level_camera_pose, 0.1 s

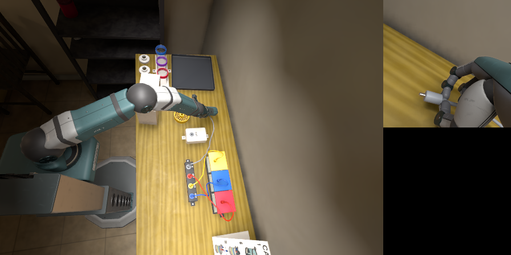R 240 982 527, -2 96 28, 99 -1 12, 0, tips 18 36 106, 23 51 108, 6 44 63. Base. Camera 1818, 13 91 39, 99 -14 0
R560745382498596528599499512000t500500500i500500500m500500500 B500500500

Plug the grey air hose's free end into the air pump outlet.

R558740378500597523598496519000t501509496i497492495
